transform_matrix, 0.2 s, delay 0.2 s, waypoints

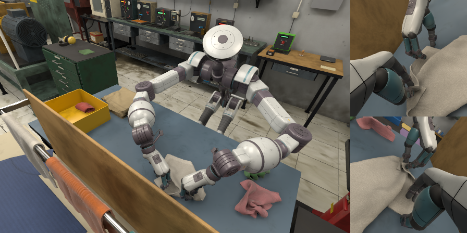R 906 123 22, 1 3 -100, 29 96 3, 45, tips 21 25 153, 29 90 155, 6 90 154. L 890 284 41, 0 0 -100, -77 64 0, 0, tips 23 -50 152, 30 -70 154, 6 -66 153. Base. Camera 1312 462 825, -65 -45 -61, -60 80 5
right matrix: -0.958 0.288 0.009 0.906 0.288 0.957 0.032 0.123 0.001 0.033 -0.999 0.022; gripper: 0.045; thumb: 0.021 0.025 0.153; index: 0.029 0.090 0.155; middle: 0.006 0.090 0.154
left matrix: -0.641 -0.767 -0.003 0.890 -0.768 0.641 0.002 0.284 0.001 0.004 -1.000 0.041; gripper: 0.000; thumb: 0.023 -0.050 0.152; index: 0.030 -0.070 0.154; middle: 0.006 -0.066 0.153
base: 0.000 0.000 0.000

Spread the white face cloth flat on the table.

right matrix: -0.957 0.291 0.007 0.908 0.291 0.956 0.032 0.127 0.002 0.033 -0.999 0.020; gripper: 0.005; thumb: 0.023 0.052 0.147; index: 0.029 0.072 0.150; middle: 0.006 0.080 0.152
left matrix: -0.637 -0.771 -0.006 0.891 -0.771 0.637 0.000 0.284 0.004 0.005 -1.000 0.040; thumb: 0.025 -0.075 0.142; index: 0.029 -0.053 0.147; middle: 0.006 -0.061 0.150
